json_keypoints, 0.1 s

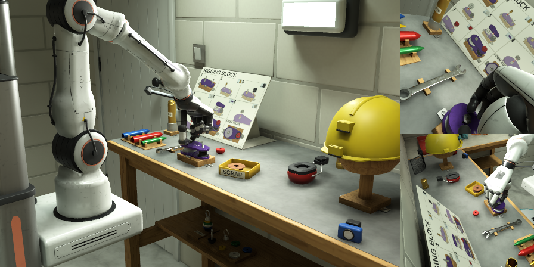R 539 101 57, -1 -1 -100, 93 36 -1, 13, tips 25 42 155, 25 91 156, 9 62 105, -14 57 94, -30 56 84. Base. Camera -511 -1127 533, 64 72 -26, 74 -67 -1
{"arm": {"points": [539.1, 102.5, 176.9, 523.0, 95.3, 57.0, 554.0, 107.2, 56.7], "thumb": [24.8, 41.8, 154.7], "index": [24.6, 90.9, 155.9], "middle": [8.6, 61.9, 105.1], "ring": [-13.7, 57.1, 93.7], "little": [-30.5, 55.6, 84.5]}, "base": [0.0, 0.0, 0.000]}

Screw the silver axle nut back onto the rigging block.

{"arm": {"points": [539.8, 101.7, 176.3, 525.3, 93.0, 56.3, 554.5, 109.4, 56.3], "thumb": [24.8, 41.7, 154.7], "index": [24.6, 91.0, 156.9], "middle": [8.3, 62.1, 104.8], "ring": [-13.8, 57.1, 93.9], "little": [-30.4, 56.1, 84.2]}, "base": [-0.1, -0.1, 0.000]}
